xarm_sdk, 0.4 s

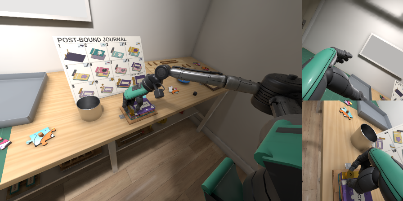R 499 -248 54, -2 0 -100, 57 82 -1, 7, tips 11 32 124, 18 62 125, 6 45 69, -10 42 62, -21 40 56. L 364 393 286, 69 -71 -14, -69 -60 -41, 96, tips 15 12 123, 21 -106 124, 4 -106 125, -13 -107 122, -28 -104 102. Base. Head -37 29. Camera 181 -54 440, 56 -52 -64, -58 -80 15
right.set_servo_cartesian([498.6, -247.8, 54.3, -179.5, -0.8, 145.2])
right.set_gripper_position(62)
right.move_thumb(11.5, 31.6, 124.2)
right.move_index(17.5, 62.1, 124.8)
right.move_middle(6.4, 45.1, 69.0)
right.move_ring(-10.0, 41.5, 61.9)
right.move_little(-21.3, 40.2, 55.5)
left.set_servo_cartesian([363.6, 393.0, 286.0, -109.0, -64.3, -118.2])
left.set_gripper_position(850)
left.move_thumb(15.0, 12.0, 123.1)
left.move_index(21.1, -105.7, 124.2)
left.move_middle(4.0, -106.2, 125.3)
left.move_ring(-12.6, -106.9, 121.5)
left.move_little(-28.1, -104.4, 102.2)
base.move(0.0, 0.0, 0.0)
head.move(-36.7, 29.1)

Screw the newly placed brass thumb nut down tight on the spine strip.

right.set_servo_cartesian([498.4, -247.8, 54.6, -179.5, -0.8, 145.2])
right.set_gripper_position(116)
right.move_thumb(15.7, 26.8, 124.2)
right.move_index(14.4, 67.9, 125.0)
right.move_middle(6.4, 45.0, 68.2)
right.move_ring(-10.1, 41.5, 61.6)
right.move_little(-21.3, 40.3, 55.1)
left.set_servo_cartesian([363.5, 393.1, 286.0, -109.0, -64.3, -118.2])
base.move(0.0, 0.1, 0.0)
